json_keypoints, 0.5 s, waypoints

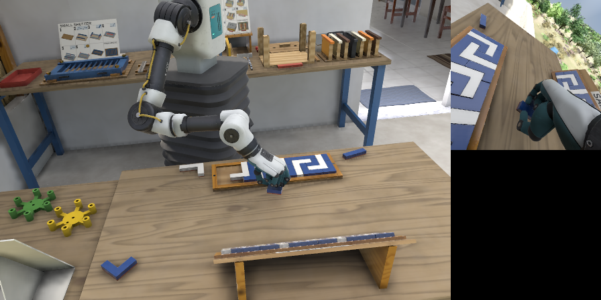R 410 -367 872, 0 -1 -100, 98 17 0, 8, tips 19 30 107, 18 62 108, 6 44 63, -10 42 56, -22 41 51. Base. Camera 700 -1177 1536, -41 75 -52, 90 43 -8
{"arm": {"points": [409.5, -365.4, 992.3, 396.2, -369.0, 872.3, 423.7, -364.1, 872.4], "thumb": [18.5, 30.2, 107.1], "index": [17.7, 61.9, 108.3], "middle": [6.4, 44.3, 62.8], "ring": [-10.2, 42.0, 56.5], "little": [-21.7, 41.4, 51.1]}, "base": [0.0, 0.0, 0.000]}

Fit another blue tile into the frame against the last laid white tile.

{"arm": {"points": [373.9, -342.0, 989.4, 367.4, -349.5, 869.4, 380.1, -334.1, 869.4], "thumb": [19.4, 41.9, 101.1], "index": [19.9, 49.9, 101.5], "middle": [6.4, 44.3, 62.7], "ring": [-10.4, 42.2, 56.3], "little": [-21.0, 40.6, 51.8]}, "base": [0.1, 0.0, 0.000]}
